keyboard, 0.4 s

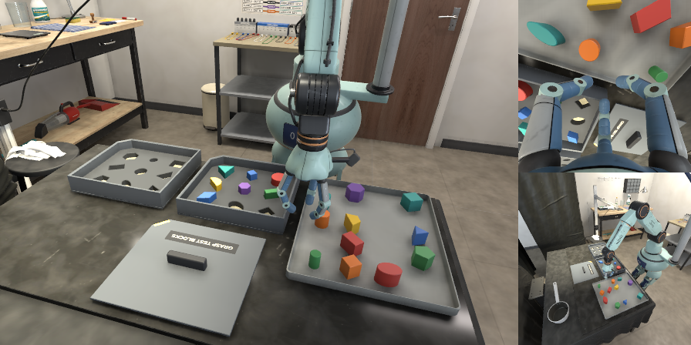R 113 444 609, 1 100 1, -44 1 -90, 39, tips 0 -28 147, 24 14 147, -24 13 146. Base. Camera 1280, 1 51 86, 100 -3 0

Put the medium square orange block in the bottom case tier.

> d51 f2 s77 e9 j1
